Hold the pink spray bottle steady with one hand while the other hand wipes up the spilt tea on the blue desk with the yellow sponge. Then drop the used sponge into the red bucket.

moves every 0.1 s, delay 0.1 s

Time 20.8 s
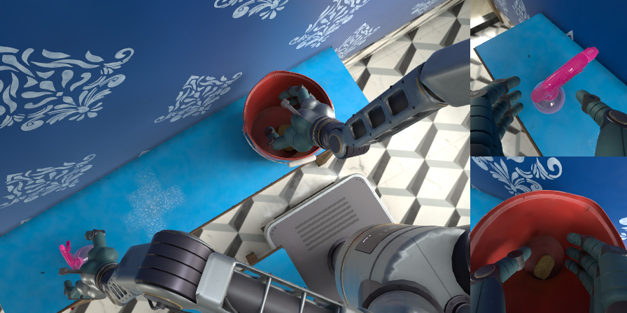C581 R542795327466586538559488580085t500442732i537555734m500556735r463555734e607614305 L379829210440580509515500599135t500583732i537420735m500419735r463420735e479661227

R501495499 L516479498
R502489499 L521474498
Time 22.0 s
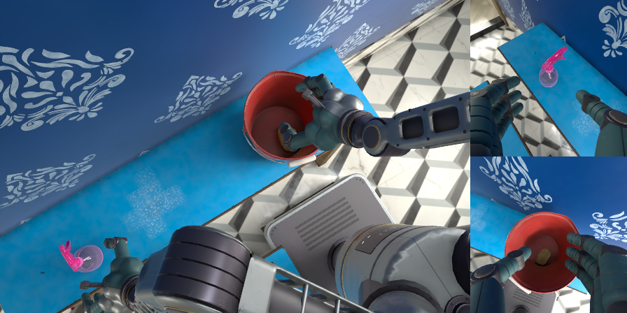C581 R552755320465585538559489580085t500442732i537555734m500556735r463555734e632580279 L407797205440579509515500599135t500583732i537420735m500419735r463420735e495626230

R523482484 L519483498
R517489488 L513488498
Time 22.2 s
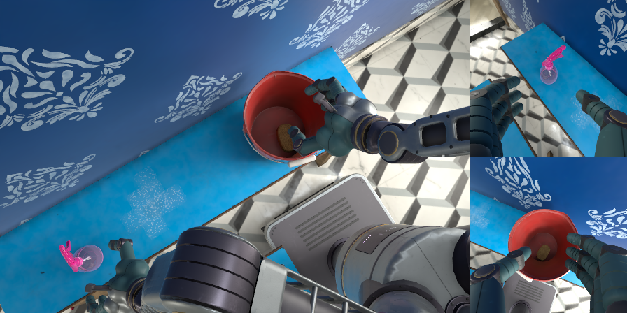C581 R556751316465585538559489580085t500442732i537555734m500556735r463555734e637577275 L411794205440579509515500599135t500583732i537420735m500419735r463420735e497622230

R509494494 L507493499
R505497497 L503496500
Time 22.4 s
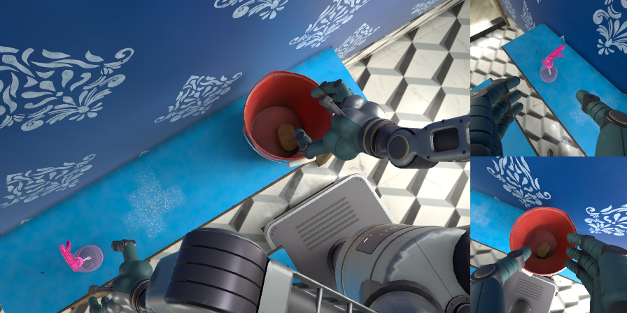C581 R558750315465585538559489580085t500442732i537555734m500556735r463555734e639576274 L413792204440579509515500599135t500583732i537420735m500419735r463420735e498621230

R502499499
hold
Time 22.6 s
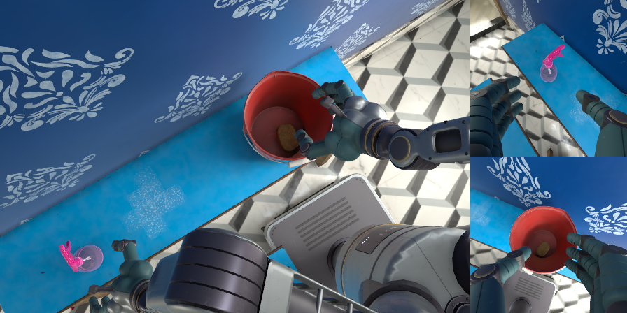C581 R558749315465586538559488580085t500442732i537555734m500556735r463555734e639575273 L413792205440580509515500599135t500583732i537420735m500419735r463420735e498621230

hold
hold
